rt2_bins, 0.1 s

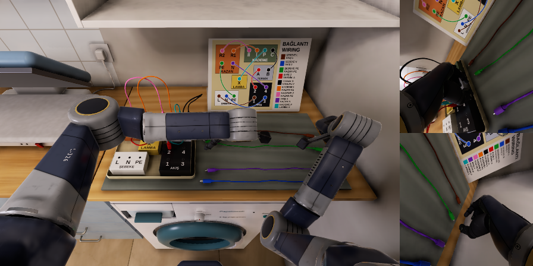R 498 -438 976, 0 -52 -85, 100 1 0, 12, tips 15 28 124, 15 66 125, 6 44 74, -10 40 66, -21 39 59. L 496 -25 978, -1 38 -92, -100 -1 0, 11, tips 15 -28 125, 15 -66 125, 6 -44 74, -10 -40 66, -21 -39 60. Base. Head 0 48. Camera 113 -2 1454, 67 0 -75, 0 -100 0

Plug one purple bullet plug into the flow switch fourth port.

0 128 127 128 128 129 128 225 128 128 128 128 128 128 128 128 128 128 128 128 128 128 128 128 128 128 128 128 128 225 128 128 128 128 128 128 128 128 128 128 128 128 128 128 128 128 128 128 128 128
